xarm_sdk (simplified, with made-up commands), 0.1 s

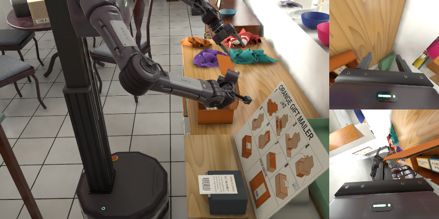R 545 -76 965, 31 95 -9, -28 1 -96, 2. L 619 225 946, 61 -41 -68, 74 0 67, 70. Base. Camera 309 -1169 1560, -3 82 -57, 100 1 -4
right.set_servo_cartesian([545.5, -75.8, 965.1, -95.1, 15.8, -19.4])
right.set_gripper_position(17)
left.set_servo_cartesian([618.9, 225.1, 946.1, 135.4, 17.7, 73.1])
left.set_gripper_position(539)
base.move(0.0, 0.0, 0.0)

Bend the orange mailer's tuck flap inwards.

right.set_servo_cartesian([546.8, -79.1, 967.7, -97.4, 21.6, -20.2])
right.set_gripper_position(326)
left.set_servo_cartesian([619.2, 224.9, 945.9, 135.4, 17.7, 73.1])
